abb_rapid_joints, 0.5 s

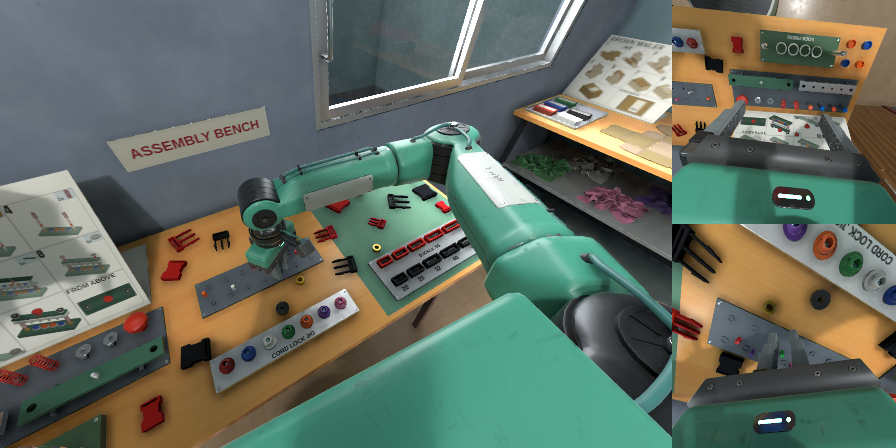R joints 83 28 -94 114 82 -86 44, 475 -50 58, -1 0 -100, -68 73 0, 18. L joints 101 82 -74 127 -71 111 -132, 386 402 286, -1 0 -100, 0 100 0, 110. Torso joints 560. Base. Camera 126 -31 570, 61 -29 -74, -42 -91 0
T_ROB_R: MoveAbsJ [83.2,27.7,-93.7,113.6,82.1,-86.3,43.6], vmax, fine, tool0;
T_ROB_R: g_MoveTo 17.7;
T_ROB_L: MoveAbsJ [101.0,82.4,-73.6,126.9,-71.3,110.8,-131.8], vmax, fine, tool0;
T_ROB_L: g_MoveTo 110.0;
Set_torso [560.3];
Set_base [0.0,0.0,0.0];

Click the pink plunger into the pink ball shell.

T_ROB_R: MoveAbsJ [83.0,20.2,-92.5,101.6,82.8,-86.4,61.0], vmax, fine, tool0;
T_ROB_L: MoveAbsJ [101.1,82.3,-73.5,126.8,-71.2,110.9,-131.8], vmax, fine, tool0;
Set_torso [559.4];
Set_base [0.1,0.0,0.0];
